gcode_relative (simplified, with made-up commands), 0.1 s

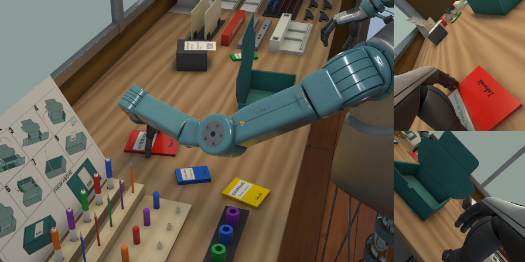R 540 -281 161, 14 16 -98, 63 75 21, 47, tips 15 16 124, 21 78 125, 4 78 126. L 577 395 11, 3 -2 -100, -74 68 -3, 96, tips 15 19 120, 21 -108 123, 4 -109 124. Base. Camera -535 1009 879, 69 -47 -55, -56 -83 1

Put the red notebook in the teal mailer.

T1 G91 G1 X0.0 Y0.0 Z0.0 A0.0 B0.0 C0.0 S46.9
T2 M100 (thumb) 0.0 -2.4 0.8
T2 M100 (index) 0.0 1.4 0.2
T2 M100 (middle) 0.0 1.9 -0.1
